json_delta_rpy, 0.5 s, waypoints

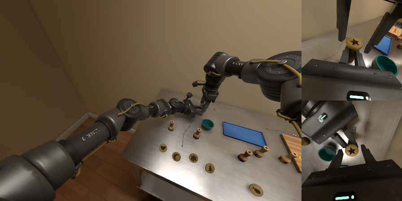R 681 -236 79, 0 1 -100, 100 -2 0, 56. L 681 -237 42, 30 -91 -29, -95 -31 0, 17. Base. Camera 134 12 560, 75 11 -66, 14 -99 0

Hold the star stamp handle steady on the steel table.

{"right": {"position": {"x": -0.3, "y": -1.1, "z": 17.4}, "rotation": {"roll": 0.1, "pitch": 0.0, "yaw": 0.1}}, "left": {"position": {"x": 0.4, "y": 0.1, "z": 0.7}, "grip": 0.40}, "base": {"forward": 0.2, "left": 0.0, "turn_left": 0.0}}
